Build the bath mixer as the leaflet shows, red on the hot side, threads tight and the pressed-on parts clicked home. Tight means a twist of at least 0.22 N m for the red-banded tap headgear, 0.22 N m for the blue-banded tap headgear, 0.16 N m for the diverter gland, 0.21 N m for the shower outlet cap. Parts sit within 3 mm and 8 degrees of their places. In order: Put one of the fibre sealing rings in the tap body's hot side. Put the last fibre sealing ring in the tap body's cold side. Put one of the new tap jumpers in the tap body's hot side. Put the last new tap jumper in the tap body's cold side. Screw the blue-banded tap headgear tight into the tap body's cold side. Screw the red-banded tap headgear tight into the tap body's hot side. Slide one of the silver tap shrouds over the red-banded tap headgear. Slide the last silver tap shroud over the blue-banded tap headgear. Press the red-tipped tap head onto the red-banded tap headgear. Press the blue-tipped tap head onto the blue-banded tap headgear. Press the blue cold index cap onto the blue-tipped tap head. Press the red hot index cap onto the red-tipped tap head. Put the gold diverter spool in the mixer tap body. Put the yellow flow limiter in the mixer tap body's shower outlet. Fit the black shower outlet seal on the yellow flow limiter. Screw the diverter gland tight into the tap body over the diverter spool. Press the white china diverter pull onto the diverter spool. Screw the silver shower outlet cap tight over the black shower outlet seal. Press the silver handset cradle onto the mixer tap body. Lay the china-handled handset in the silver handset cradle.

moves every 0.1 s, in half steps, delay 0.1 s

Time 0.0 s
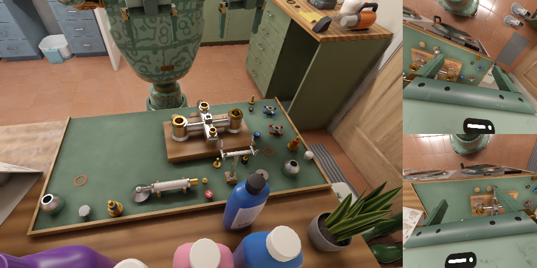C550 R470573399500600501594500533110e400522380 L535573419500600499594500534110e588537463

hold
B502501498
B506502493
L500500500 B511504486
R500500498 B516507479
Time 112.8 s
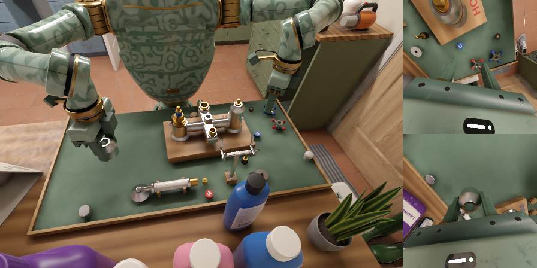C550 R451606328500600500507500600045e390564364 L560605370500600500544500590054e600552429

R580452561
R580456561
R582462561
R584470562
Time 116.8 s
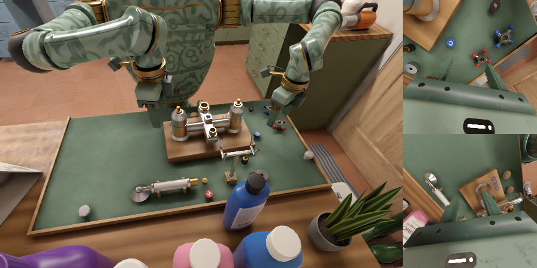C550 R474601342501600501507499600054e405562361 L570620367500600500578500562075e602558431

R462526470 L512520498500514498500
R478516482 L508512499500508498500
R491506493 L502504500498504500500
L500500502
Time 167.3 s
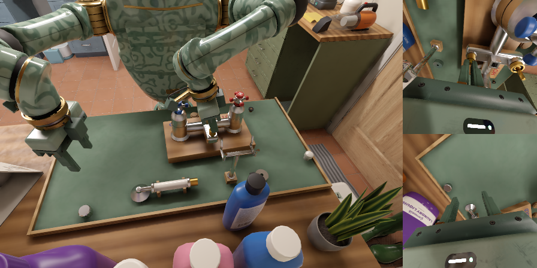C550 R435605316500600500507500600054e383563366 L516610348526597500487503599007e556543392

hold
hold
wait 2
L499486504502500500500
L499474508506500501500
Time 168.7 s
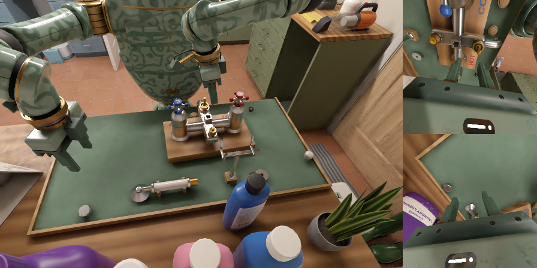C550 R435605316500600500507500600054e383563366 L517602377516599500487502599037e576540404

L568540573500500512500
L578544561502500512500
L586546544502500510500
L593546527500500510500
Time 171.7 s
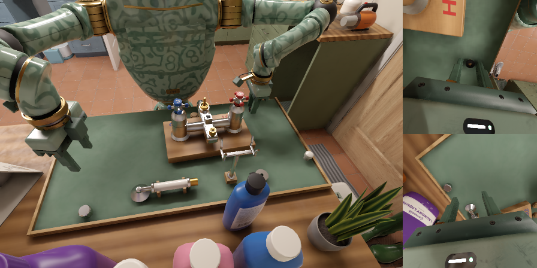C550 R435605316500600500507500600054e383563366 L554632394500600500487500599028e606564441

L500500502500500500497
hold
L500498500500500500497
hold
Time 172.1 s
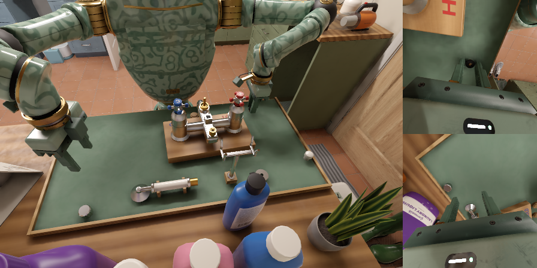C550 R435605316500600500507500600054e383563366 L554632394500600500487500599022e606564441

L500500502500500500497
L500500502
L500500502500500500497
hold
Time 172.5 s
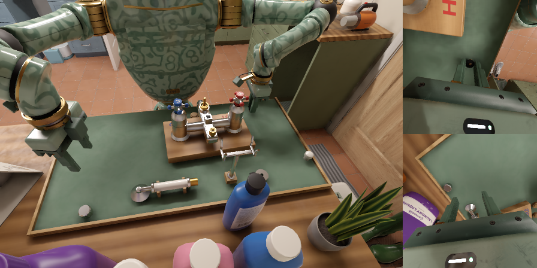C550 R435605316500600500507500600054e383563366 L554632394500600500487500599019e606564441

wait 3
L498486502
L494472501
L476462500
L453456501
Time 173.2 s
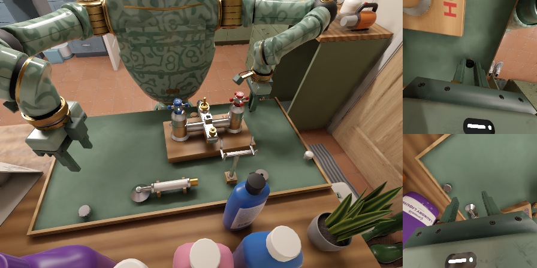C550 R435605316500600500507500600054e383563366 L552627394500600499487501599019e606562440

L431450499
L415444497e464456421
L409440488e448450415
L409438476
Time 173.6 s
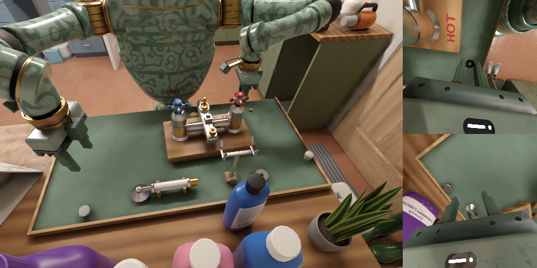C550 R435605316500600500507500600054e383562366 L538616393501600500487501599019e598553425

L415442459
L422446443
L430454428
L441464414
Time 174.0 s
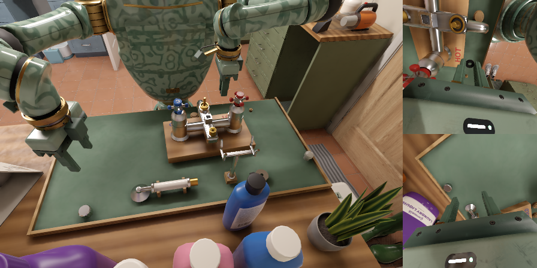C550 R435605316500600500507500600054e383563366 L520604383501600500487500599020e584545409

L461482401
L478498393
L496514396
L509524404
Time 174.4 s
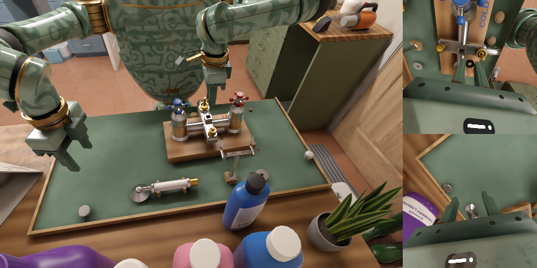C550 R435605316500600500507500600054e383563366 L513601362500600501487499599019e572544399

L514524425
L512518449
L508508475
L503502492
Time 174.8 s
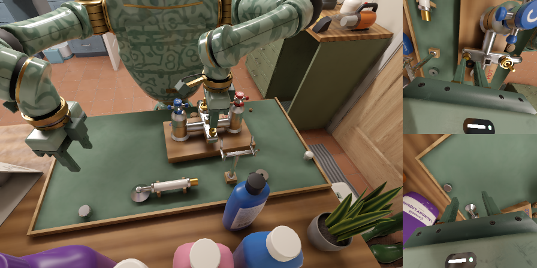C550 R435605316500600500507500600054e383563366 L515606348500600501487499599019e568547395

hold
L500500500498500500500
hold
L500502502
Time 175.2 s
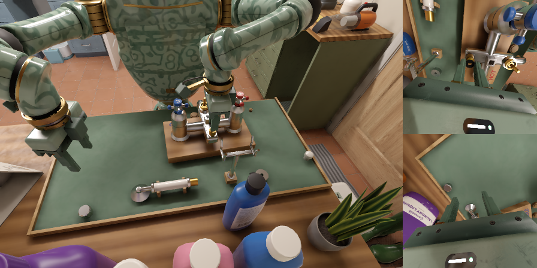C550 R435605316500600500507500600054e383563366 L515606347500600500487500599019e568547395

L500510502
L500516502
L500518502
L500514500
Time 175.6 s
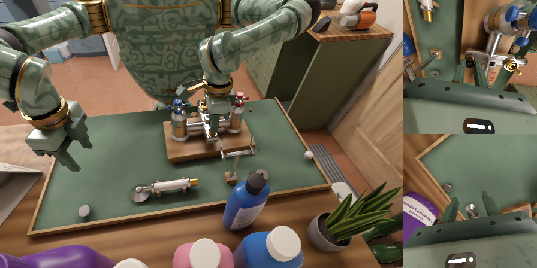C550 R435605316500600500507500600054e383563366 L515608347500600500487500599019e568549395

L500508500
hold
L500500502
hold
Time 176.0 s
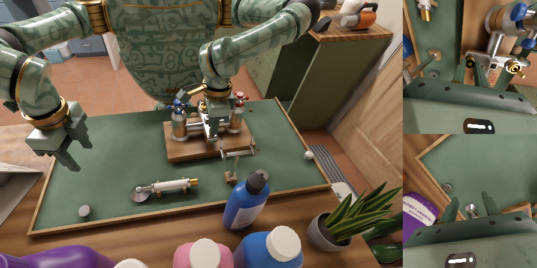C550 R435605316500600500507500600054e383563366 L515610347500600499487501599020e568549395

L500500502500500500510
hold
hold
hold
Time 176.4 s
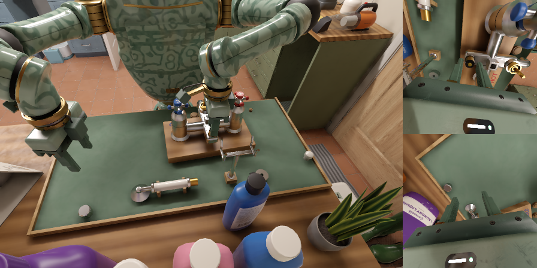C550 R435605316500600500507500600054e383563366 L515610347500600500487500599030e568549395

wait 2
L504486501
L510472502500498500524
L530460503500494500500
L555456500500490500500
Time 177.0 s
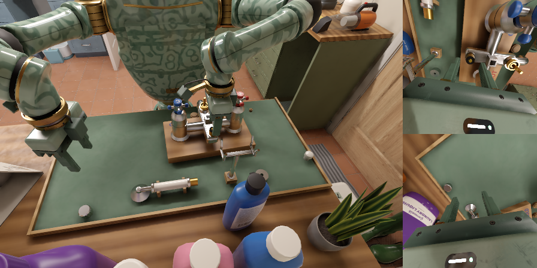C550 R435605316500600500507500600054e383563366 L518605348500600499485501599054e570547397

L580462490500484500500
L595472476500478500500
L595502460500476500500
L585530446500478500500
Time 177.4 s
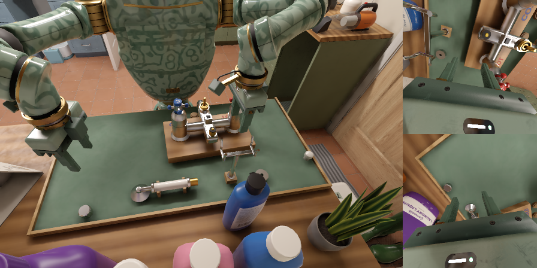C550 R435605316500600500507500600054e383563366 L537600343500600499471500596054e577545402

L569554436500480498500
L553564429498480498500
L537570431498482498500
L524572437498488500500
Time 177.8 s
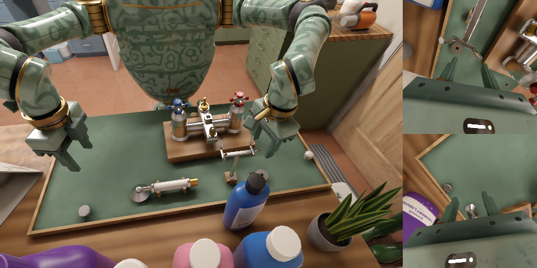C550 R435605316500600500507500600054e383563366 L550615327500600501456500590054e572554396

L513562457498492500500
L503546478
L499524494
L498508500
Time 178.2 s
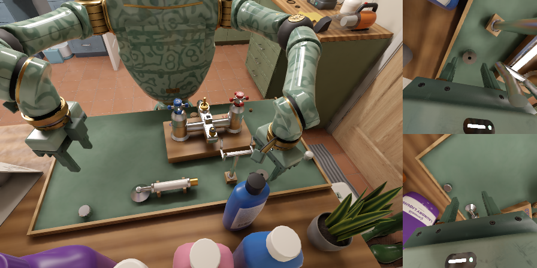C550 R435605316500600500507500600054e383563366 L551623323500600500454500589054e568561392

hold
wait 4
L498498502
hold
hold
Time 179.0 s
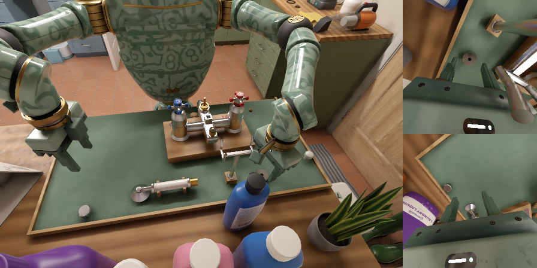C550 R435605316500600500507500600054e383563366 L551624323500600500454500589054e568561392

hold
L500512500
L502524500
L502532500
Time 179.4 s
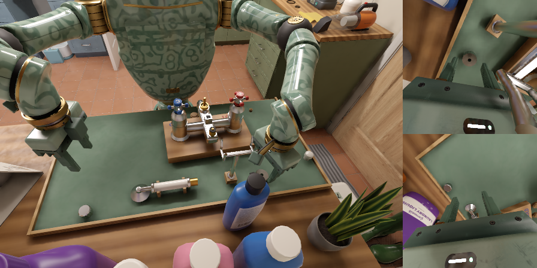C550 R435605316500600500507500600054e383563366 L551626323500600500454500589054e568562392

L502534500
L500530500
L500520502
L500510502
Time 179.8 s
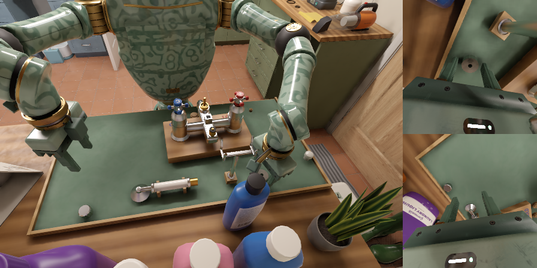C550 R435605316500600500507500600054e383563366 L551633322500600500454500589054e568566391

hold
hold
L500498500500500500460
L500498500500500500460
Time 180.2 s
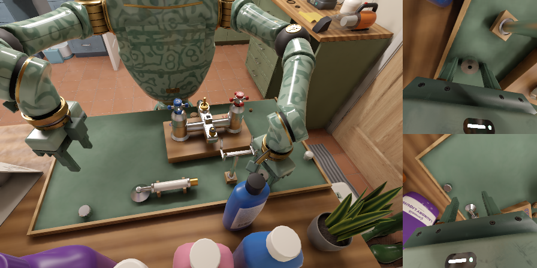C550 R435605316500600500507500600054e383563366 L551633322500600500454500589049e567566391

L500498502500500500460
L500498502500500500490
L500498502500500500490
L500498502500500500490
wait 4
L500482502
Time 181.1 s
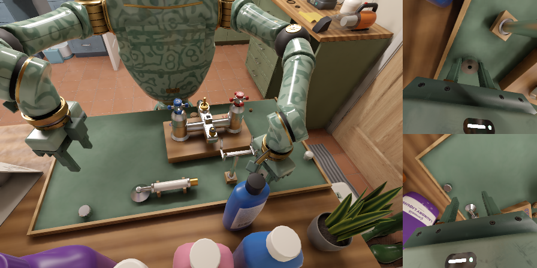C550 R435605316500600500507500600054e383563366 L551633322500600500454500589037e568566391

L500460502
L497434504500496500500
L495414507500490500500
L487402516500476500500
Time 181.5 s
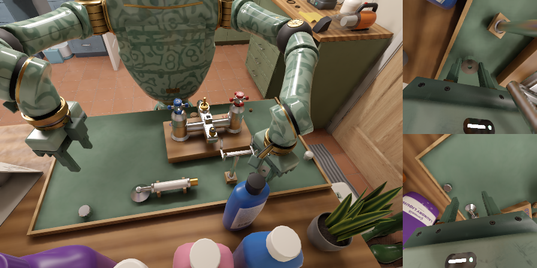C550 R435605316500600500507500600054e383563366 L551623323500600500452501588037e568559393

L480404527500460500500
L470420538500440500500
L462440549502424500500
L457454554502414500500
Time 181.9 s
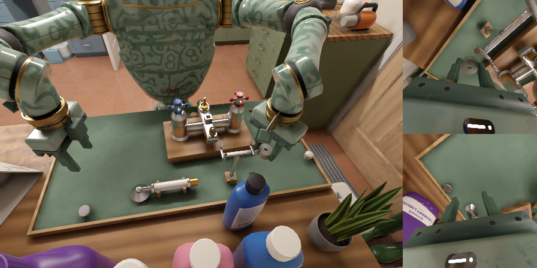C550 R435605316500600500507500600054e383563366 L546605329500600499424501565037e572549397

L457458556502410500500
L457462558502410500500
L455466558500410500500
L455472558500410500500
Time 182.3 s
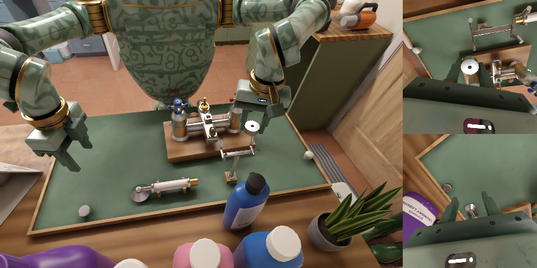C550 R435605316500600500507500600054e383563366 L535595342501600499400501497037e575545401

L455476558502410500500
L455482558502410500500
L455488558500410500500
L455496558500410500500
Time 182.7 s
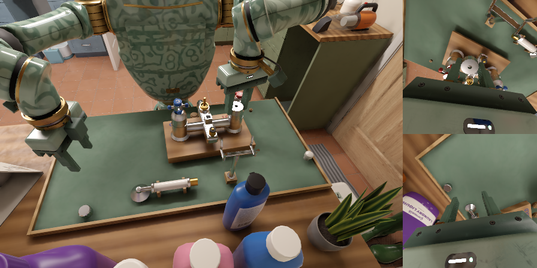C550 R435605316500600500507500600054e383563366 L525591354501600499424500435037e577544403

L455502558502410502500
L455510556502410502500
L455520556502410500500
L455528556500414500500
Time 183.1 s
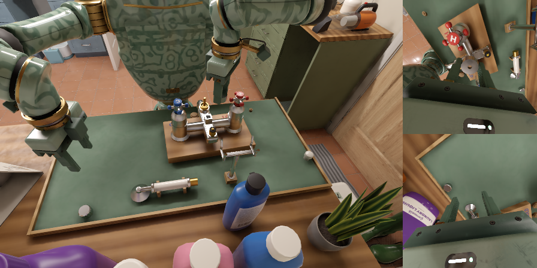C550 R435605316500600500507500600054e383563366 L516593366501600499481499402037e577548401

L460532550500420500500
L470528540502438502500
L480522527502460502500
L490512515500480500500
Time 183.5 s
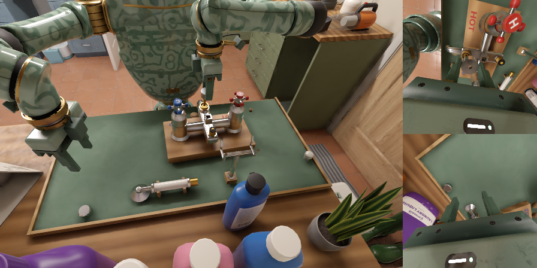C550 R435605316500600500507500600054e383563366 L509599373500600499525499403037e575555398

hold
hold
hold
L500512500
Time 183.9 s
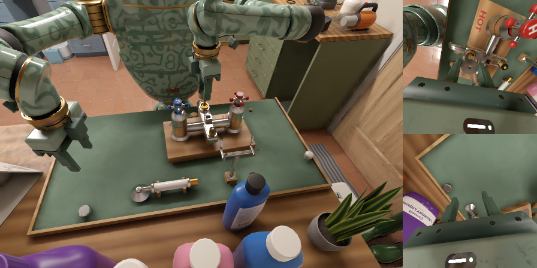C550 R435605316500600500507500600054e383563366 L509600374501600499530499405037e575555398

L500526500
L502528502
L502522502
L500518502
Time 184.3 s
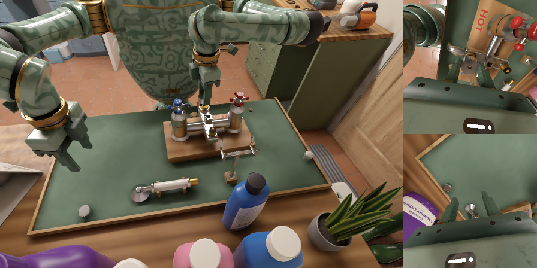C550 R435605316500600500507500600054e383563366 L509606374501600499530499405037e576558397

L500520502
L500520502
L500518500
L500510500
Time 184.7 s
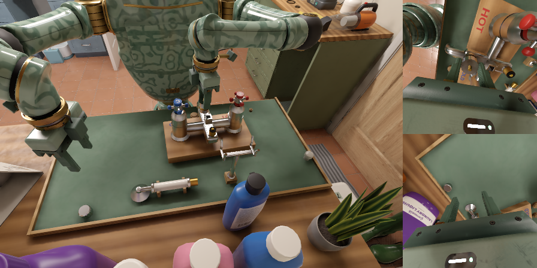C550 R435605316500600500507500600054e383563366 L509610374501600499530499405037e576561397

hold
hold
L498502500500542500500
L498502500500586500500
L498504500502604500500
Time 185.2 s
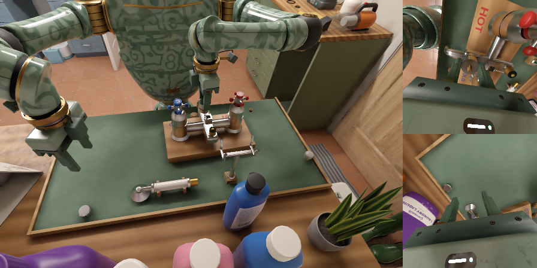C550 R435605316500600500507500600054e383563366 L509610374501600499509499400037e576559397

L498504500502604500500
L498504500500604500500
L498502500500606502500
L498504500502606502500
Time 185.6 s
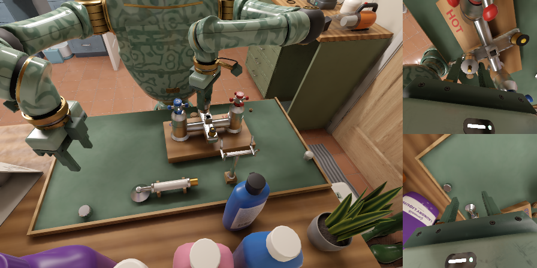C550 R435605316500600500507500600054e383563366 L509610374501600499437500422037e576555398

L498504500500604500500
L498504500500604500500
L498504500500606500500
L498504500500606500500
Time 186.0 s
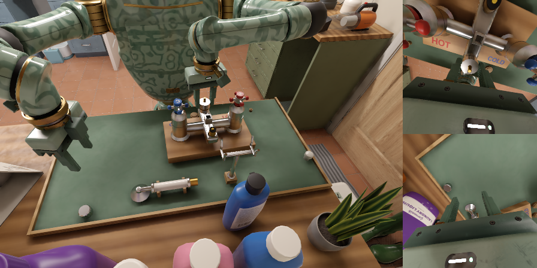C550 R435605316500600500507500600054e383563366 L509610374500600500401500489037e575552399

L498504500500606500500
L498504500500606500500
L498504500502604500500
L498504502502604500500
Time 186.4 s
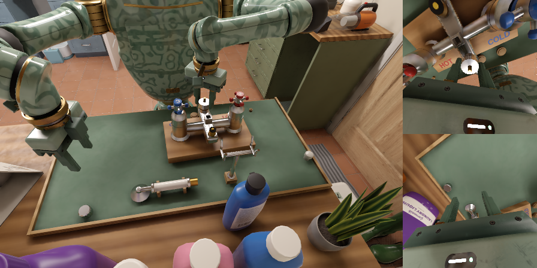C550 R435605316500600500507500600054e383563366 L509610374501600500428501569037e575548399

L498504502502606502500
L498504502502606502500
L498502502502604502500
L500502502502604500500
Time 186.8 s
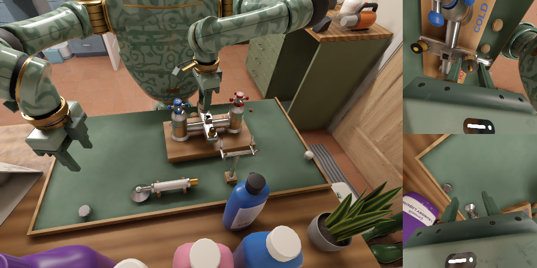C550 R435605316500600500507500600054e383563366 L509610374501600499488501599037e574546400

L500502502502606500500
L500504502502606500500
L500504502502604500500
L500504502502604500500
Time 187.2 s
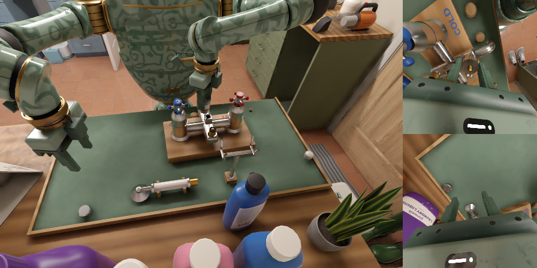C550 R435605316500600500507500600054e383563366 L509610374500600499561501579037e574544401

L500504502502606500500
L500504502502606500500
L500504502502598500500
L500502502502562500500
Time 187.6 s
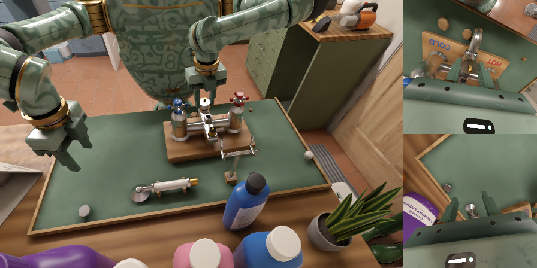C550 R435605316500600500507500600054e383563366 L509610374500600499599500514037e573542401

hold
L500502502500504498500
hold
hold
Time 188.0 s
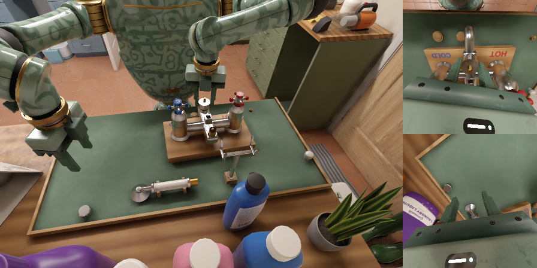C550 R435605316500600500507500600054e383563366 L509610374500600499600500496037e573542401

L500504502500500500510
L500504502500500500506
hold
L500498500
L500498500500494498500
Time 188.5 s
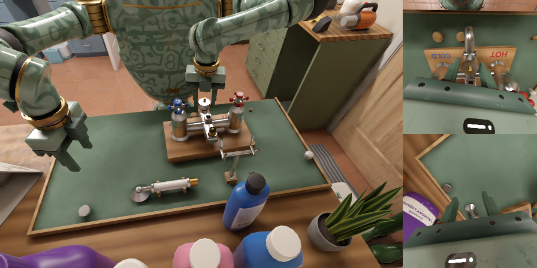C550 R435605316500600500507500600054e383563366 L509611374500600499600500496043e573542401

L500498500500456498500
L500498502500414500500
L500500502500394500500
L500500502498392500500
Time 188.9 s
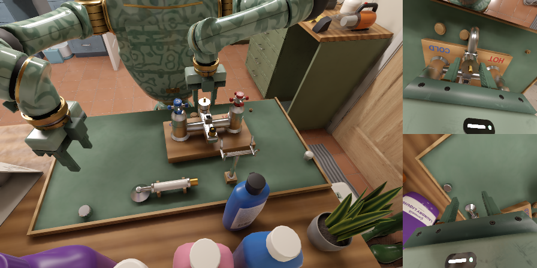C550 R435605316500600500507500600054e383563366 L509611374500600500593500538043e573543400

L500498500498392500500
L500498500500392500500
L500500502500392500500
L500500502498392500500e500502500
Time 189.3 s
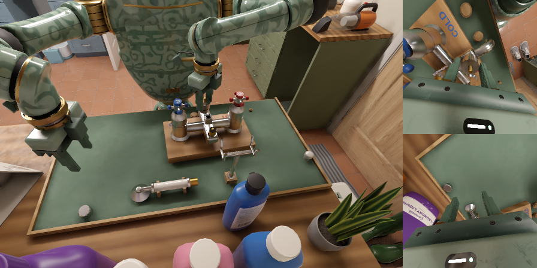C550 R435605316500600500507500600054e383563366 L509611374500600500536500593043e574546400

L500498500498392500500
L498498500500392500500
L500498500500392500500
L500500502500392500500
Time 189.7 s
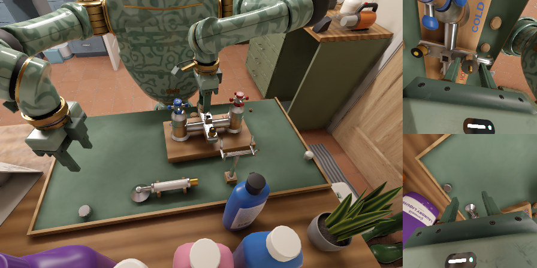C550 R435605316500600500507500600054e383563366 L509611374500600500448500586043e574547400

L500498502498392500500
L500498502498392498500
L500500502500390498500
L500500500500390500500
